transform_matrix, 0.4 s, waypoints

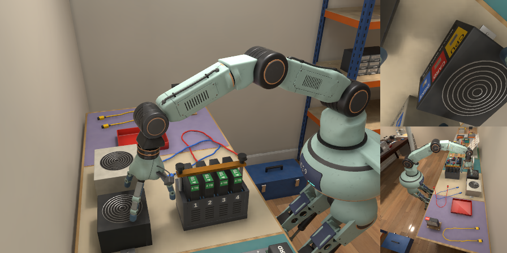R 667 151 107, 15 1 -99, 99 5 15, 142, tips 0 -82 147, 71 41 147, -71 41 147. Base. Camera 688 898 757, -18 -85 -49, -98 22 -2
matrix: -0.049 0.988 0.146 0.667 0.999 0.049 0.007 0.151 0.000 0.146 -0.989 0.107; gripper: 0.142; thumb: 0.000 -0.082 0.147; index: 0.071 0.041 0.147; middle: -0.071 0.041 0.147
base: 0.000 0.000 0.000

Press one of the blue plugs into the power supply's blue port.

matrix: -0.049 0.988 0.146 0.656 0.999 0.049 0.007 0.151 0.000 0.146 -0.989 0.108
